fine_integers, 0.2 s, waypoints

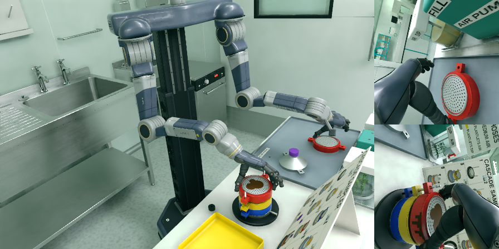R 559 -16 878, 44 -14 -89, 45 89 9, 96, tips 17 -25 117, 22 94 125, 4 94 125, -12 117 116, -29 114 95. L 425 482 851, -40 22 -89, -32 -94 -9, 96, tips 15 23 117, 21 -116 118, 4 -116 119, -12 -117 116, -28 -112 97. Base. Camera 1157 -499 1536, -82 34 -46, 44 89 -11
55866,-1620,87788,6512,25782,-409,9600,1722,-2488,11682,2211,9424,12467,378,9364,12522,-1219,11710,11568,-2859,11370,9546,42458,48177,85150,-28694,4450,6618,9600,1477,2273,11741,2126,-11627,11805,379,-11621,11939,-1240,-11703,11587,-2758,-11190,9682,0,0,0

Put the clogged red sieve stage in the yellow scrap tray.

55891,-1694,89200,6549,25757,-396,8873,1506,-2254,11744,2153,7265,12446,367,7538,12300,-1225,11706,11573,-2859,11381,9564,42420,48194,85150,-28698,4451,6616,9600,1450,2288,11732,2121,-11631,11801,448,-11645,11911,-1236,-11729,11517,-2831,-11422,9484,-23,6,1
